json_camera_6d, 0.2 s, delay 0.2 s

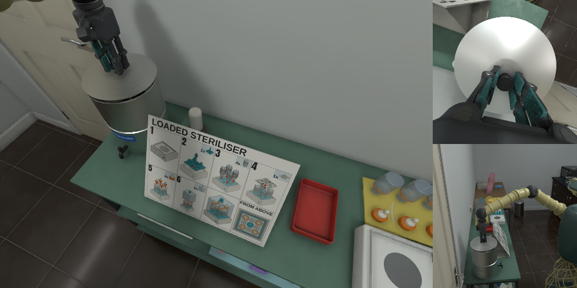R -295 -236 630, 0 57 82, -94 -28 19, 29. Camera 715, 0 -56 -83
{"arm": {"position": [-0.295, -0.236, 0.630], "rotation": [-0.342, 0.773, -0.534, -0.940, -0.281, 0.195], "gripper": 0.029}}

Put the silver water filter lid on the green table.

{"arm": {"position": [-0.252, -0.247, 0.595], "rotation": [-0.341, 0.774, -0.533, -0.940, -0.280, 0.195], "gripper": 0.019}}
